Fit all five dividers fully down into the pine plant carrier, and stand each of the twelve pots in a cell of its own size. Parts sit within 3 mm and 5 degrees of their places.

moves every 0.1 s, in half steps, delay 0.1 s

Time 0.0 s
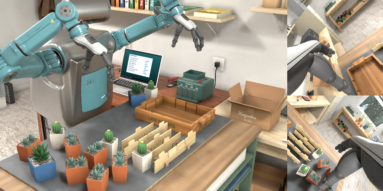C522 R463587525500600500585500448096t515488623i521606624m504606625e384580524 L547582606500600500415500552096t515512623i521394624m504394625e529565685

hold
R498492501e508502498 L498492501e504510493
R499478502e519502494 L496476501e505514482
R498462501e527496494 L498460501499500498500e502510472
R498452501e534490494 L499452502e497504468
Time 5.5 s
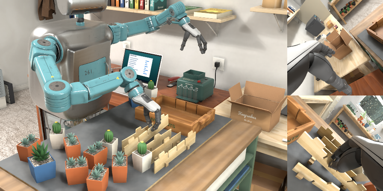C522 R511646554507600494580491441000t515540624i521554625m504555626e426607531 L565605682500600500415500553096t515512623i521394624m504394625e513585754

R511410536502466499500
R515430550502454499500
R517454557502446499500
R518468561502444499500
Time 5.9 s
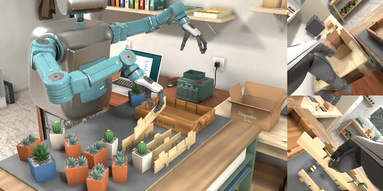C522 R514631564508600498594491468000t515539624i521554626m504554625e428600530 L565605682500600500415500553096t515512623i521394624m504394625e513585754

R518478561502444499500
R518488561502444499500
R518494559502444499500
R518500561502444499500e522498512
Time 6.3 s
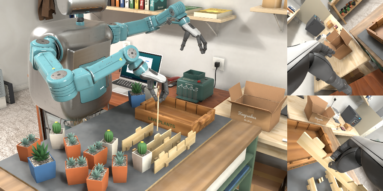C522 R518628577508600502599491508000t515539624i522554626m504554625e432599532 L565605682500600500415500553096t515512623i521394624m504394625e513585754

R518504561502444499500e527500515
R518508561502442499500e533506521
R520514559502444501500e537510527
R520518559502444501500
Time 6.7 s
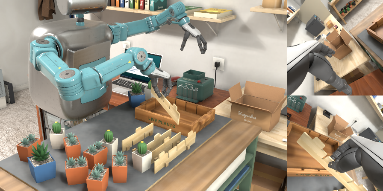C522 R522630590506600507588491547000t515539624i522554626m504554625e439600536 L565605682500600500415500553096t515512623i521394624m504394625e513585754

R517524557502448499500
R515528550502454499500
R512528540500462500500
R509524529500472500500
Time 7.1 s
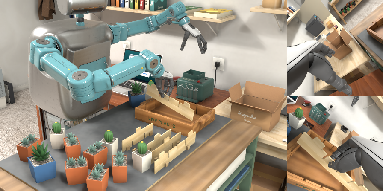C522 R525635600503599510567491574000t515539624i522554626m504554625e448604544 L565605682500600500415500553096t515512623i521394624m504394625e513585754

R505518517500484500500
R502510508
R501502502500498500500
hold
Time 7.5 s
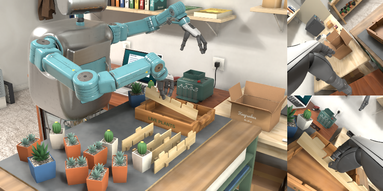C522 R526638603502599510561491578000t515539624i521554626m504554625e450605547 L565605682500600500415500553096t515512623i521394624m504394625e513585754

hold
R498500499495496491500
R496504499491494484500
R498510499492496488500
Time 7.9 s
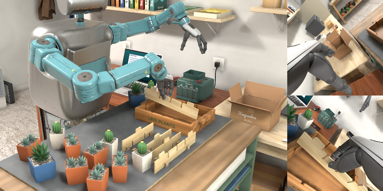C522 R526638603507599507559490580000t515539624i522554626m504554625e448606546 L565605682500600500415500553096t515512623i521394624m504394625e513585754

R500516500
R500520500
R500518500
R502512499
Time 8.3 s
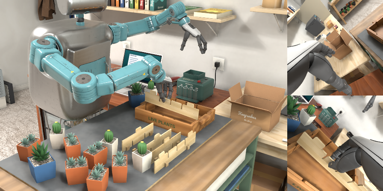C522 R526642603509599506558490581000t515539624i521554626m504554625e448607546 L565605682500600500415500553096t515512623i521394624m504394625e513585754

R504506499
R502508499497500497500
R498510501496500495500
R496514501496500495500
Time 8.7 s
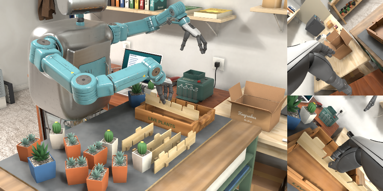C522 R526643603511599504558490581000t515539624i522554626m504554625e447608546 L565605682500600500415500553096t515512623i521394624m504394625e513585754

R496514501496500495500
R499510502t500511497i499493497m501496498
hold
hold
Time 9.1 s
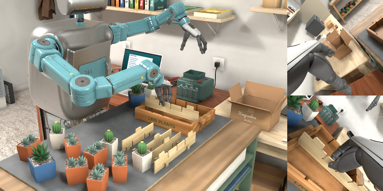C522 R526645603513599503558490581000t515539625i521554625m504554625e446609545 L565605682500600500415500553096t515512623i521394624m504394625e513585754

hold
R498512501498500499500
R498526501496500499500
R498534501
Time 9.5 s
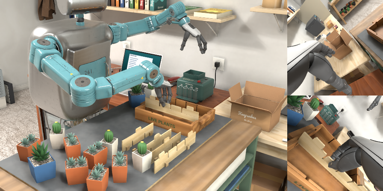C522 R526648603514599501558491581000t515540625i521554625m504554625e446611545 L565605682500600500415500553096t515512623i521394624m504394625e513585754

R501534502e499510502
R500532500
R500524500
R500514500
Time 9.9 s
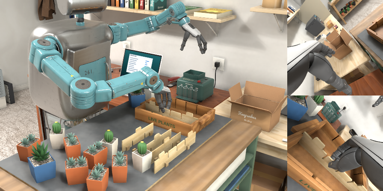C522 R526654603514599501558491581000t515540625i521554625m504554625e446613546 L565605682500600500415500553096t515512623i521394624m504394625e513585754

hold
hold
Rt500505498i500496499m500498499
Rt501500500i500499500m500499500
Rt500499500i500501500m500501500
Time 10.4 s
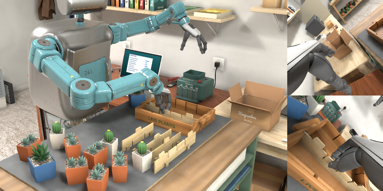C522 R526655603514599501558491581001t515539625i521554626m504554626e446613546 L565605682500600500415500553096t515512623i521394624m504394625e513585754

Rt500499500i500502500m500502500
Rt500498500i500502500m500503500
Rt500497500i500503500m500503500
Rt500494500i500506500m500506500
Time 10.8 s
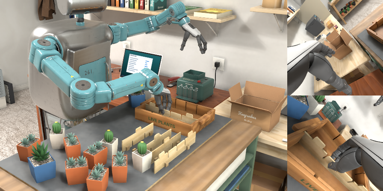C522 R526655603514599501558492581006t515536625i521557626m504557626e446613546 L565605682500600500415500553096t515512623i521394624m504394625e513585754

Ri500505500
hold
hold
hold
hold
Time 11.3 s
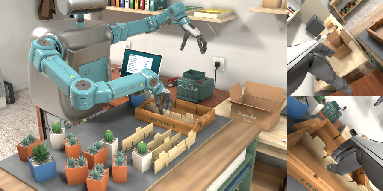C522 R526655603514599501558491581016t515531625i521562626m504562626e446613546 L565605682500600500415500553096t515512623i521394624m504394625e513585754

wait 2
R500482500
R500460500
R501434496500504500500
R502418487500508500500
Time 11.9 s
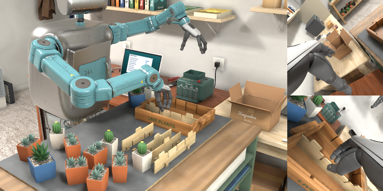C522 R526647603514599501559491581016t515531625i521562626m504562626e446610545 L565605682500600500415500553096t515512623i521394624m504394625e513585754

R508418462501524502500
R511430438503540503500
R515456423503550503500
R516480420502554501500e476476474
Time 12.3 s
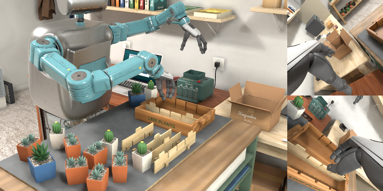C522 R528633591512599499577491563016t515531625i521562626m504562626e444602540 L565605682500600500415500553096t515512623i521394624m504394625e513585754

R517498418502556501500
R515506418502556501500
R515512416502554501500
R515516418502554501500
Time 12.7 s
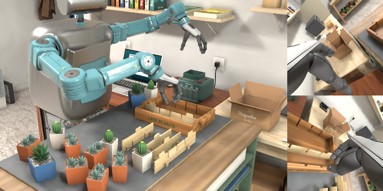C522 R531634574510599497596491528016t515531625i521562626m504562626e439600537 L565605682500600500415500553096t515512623i521394624m504394625e513585754

R515520418502554501500
R515524418502554499500
R517524418502554499500
R515526418504556499500
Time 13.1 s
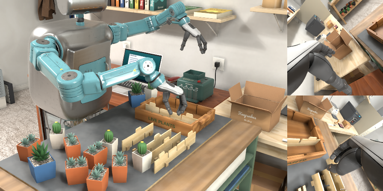C522 R534638556508600495599492488016t515531625i521562626m504562626e438602536 L565605682500600500415500553096t515512623i521394624m504394625e513585754

R516524420504554499500
R514522421502552499500
R513518431501546498500e514498511
R510516443501540498500
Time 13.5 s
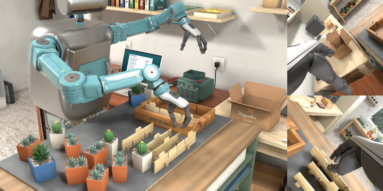C522 R537643540507600495588492452016t515531625i521562626m504562626e440603538 L565605682500600500415500553096t515512623i521394624m504394625e513585754

R508508458499528498500
R506504471500520500500
R504500484
hold
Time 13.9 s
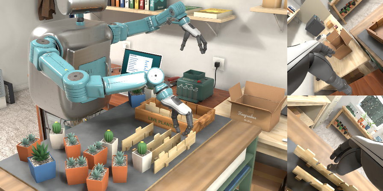C522 R538644533507600495579492439016t515531625i521562626m504562626e443603540 L565605682500600500415500553096t515512623i521394624m504394625e513585754

hold
R500518500t500501500i500499500m500499500
R502538499
R500550500
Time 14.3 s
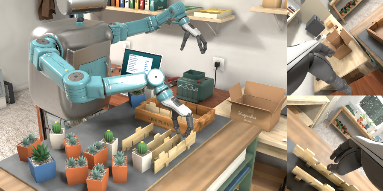C522 R538648533507600495579492439015t515532625i521561626m504561626e442605540 L565605682500600500415500553096t515512623i521394624m504394625e513585754

R499546498499500498500
R500538500
R500528500
R500516500
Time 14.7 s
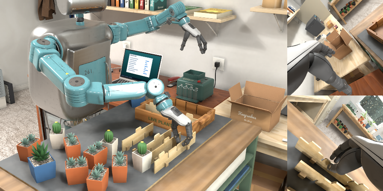C522 R538656533507600494579491439014t515532625i521561626m504561626e442609541 L565605682500600500415500553096t515512623i521394624m504394625e513585754

R500506500
hold
hold
Rt500506500i500494500m500494500
hold
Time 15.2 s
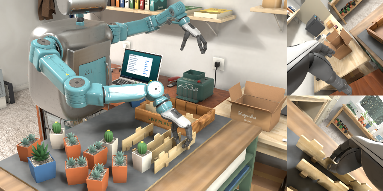C522 R538657533507600494579491439011t515534625i521560626m504560626e442609541 L565605682500600500415500553096t515512623i521394624m504394625e513585754

Rt500506500i500493500m500494500
Rt500506499i500494499m500494499
R500494500t500503499i500498499m500499499
R500482500t501507497i499496498m500499498
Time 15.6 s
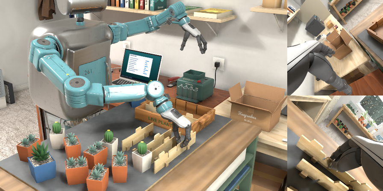C522 R538656533507600494579491439001t515538625i522554626m504554626e442609541 L565605682500600500415500553096t515512623i521394624m504394625e513585754

R500464500t501512496i499494497m500498498
R501448504500498500500t501512496i499493497m500496498
R499430517500490500500t501511496e500464487
R499410538500480500500e500456485
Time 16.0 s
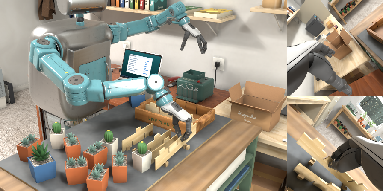C522 R538646534508600495581491442000t515540624i521554625m504555625e442604540 L565605682500600500415500553096t515512623i521394624m504394625e513585754

R499410565502466499500e498460488
R501424587502454499500
R499444601502446499500
R498462607502444501500
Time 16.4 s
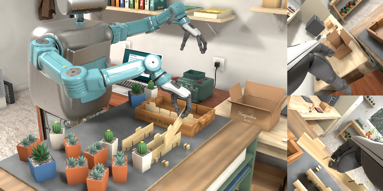C522 R538630551509600498595490469000t515540624i521554625m504554625e442598538 L565605682500600500415500553096t515512623i521394624m504394625e513585754

R500476606502444501500
R500488606502444501500
R500496606504444499500
R500504606504444499500
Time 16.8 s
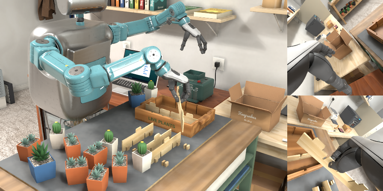C522 R538627574509600503599491509000t515540624i521554625m504554625e446598541 L565605682500600500415500553096t515512623i521394624m504394625e513585754

R500510606502444501500e529506529
R500514606502444501500e534506536
R500520606502444501500e538512545
R498526607502444501500e538516551
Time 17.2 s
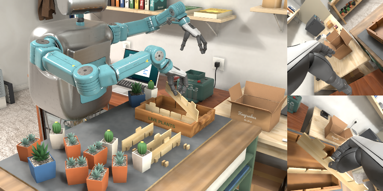C522 R538629597506600508587491548000t515540624i521554625m504554625e453600549 L565605682500600500415500553096t515512623i521394624m504394625e513585754

R500530598502448501500
R500528585502454499500
R499528567502464499500
R500524548500474500500
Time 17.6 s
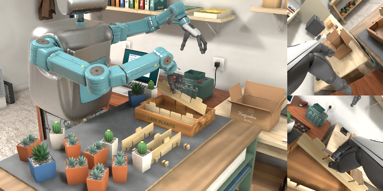C522 R538636615502599510567491574000t515540624i521554625m504554625e460604560 L565605682500600500415500553096t515512623i521394624m504394625e513585754

R500516529500484500500
R500508513
hold
hold
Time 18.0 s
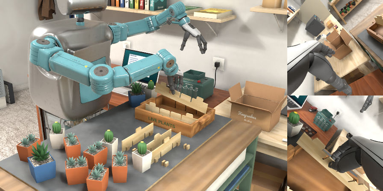C522 R538638619501599510561491579000t515540624i521554625m504554625e462605563 L565605682500600500415500553096t515512623i521394624m504394625e513585754

hold
hold
R498500501494500493500
R496502499488498487500
R496510499490498488500
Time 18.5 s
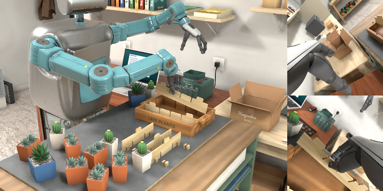C522 R538638619504600508561491579000t515540624i521554625m504554625e461605562 L565605682500600500415500553096t515512623i521394624m504394625e513585754

R500518500
R500520500
R500516500
R501512498
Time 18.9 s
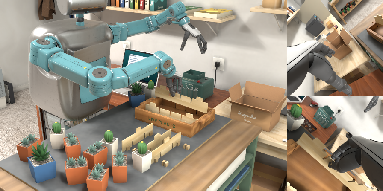C522 R538641619508600505560491579000t515540624i521554625m504554625e460607562 L565605682500600500415500553096t515512623i521394624m504394625e513585754

R503508497
R502508499499500496500
R499510502496500495500
R496514501496500495500
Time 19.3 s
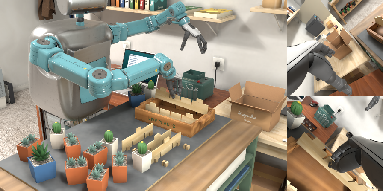C522 R538643619510599504560491580000t515540624i521554625m504554625e460608561 L565605682500600500415500553096t515512623i521394624m504394625e513585754

R497514503496500495500t500510497m500497499
R499510502
hold
hold
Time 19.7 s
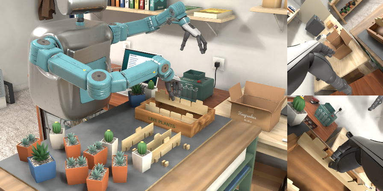C522 R538646619512599502560491580000t515539624i521554625m504554625e459609561 L565605682500600500415500553096t515512623i521394624m504394625e513585754

hold
R498512501498500499500
R496526501497500497500
R498534501
R500534500
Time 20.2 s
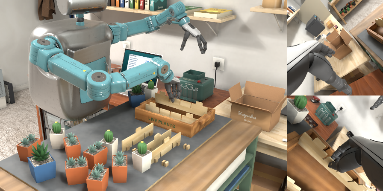C522 R537649619513599501560491580000t515539624i521554625m504554625e458611561 L565605682500600500415500553096t515512623i521394624m504394625e513585754

R500532500e496508501
R500524500
R500512500
hold
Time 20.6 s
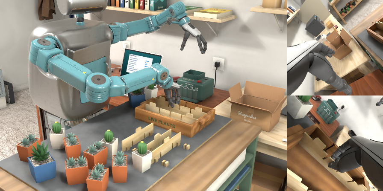C522 R538655619514599501560491580000t515539624i521554625m504554625e458613561 L565605682500600500415500553096t515512623i521394624m504394625e513585754

hold
Rt500508497i500495498
Rt500503499i500498499m500499499
Rt500499500i500501500m500501500
Rt500499500i500501500m500502500
Rt500498500i500502500m500502500
Rt500498500i500502500m500503500
Rt500495500i500506500m500505500
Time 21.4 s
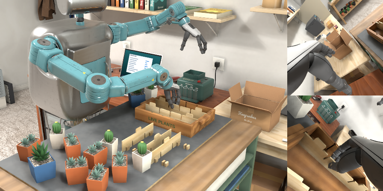C522 R537655619513599501560491580004t514537624i521556625m504557625e458613561 L565605682500600500415500553096t515512623i521394624m504394625e513585754

Rt501495500m500505500
hold
hold
hold
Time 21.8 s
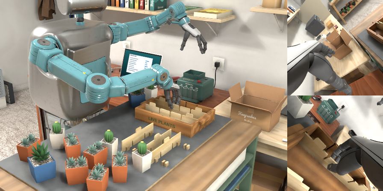C522 R537655619514599501560491580015t515532624i521562625m504562625e458613561 L565605682500600500415500553096t515512623i521394624m504394625e513585754

hold
R500478500
R499454498500502500500
R497426490500506500500
R493410477500514500500
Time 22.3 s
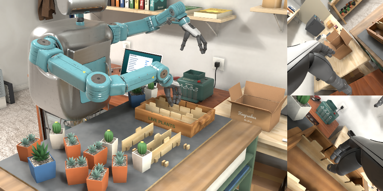C522 R537649619514599500561491579015t515532624i521562625m504562625e458609560 L565605682500600500415500553096t515512623i521394624m504394625e513585754

R486408446501530502500
R477422417502546501500
R473450402503556503500
R472472398503560503500
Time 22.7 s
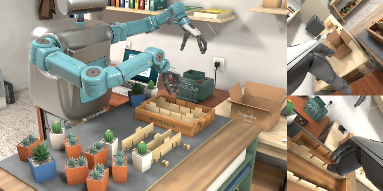C522 R534631606513599498578491561015t515532624i521562625m504562625e452602548 L565605682500600500415500553096t515512623i521394624m504394625e513585754

R472492398503560503500e448490445
R472502398504560501500
R474508397504560501500
R474514397504560501500
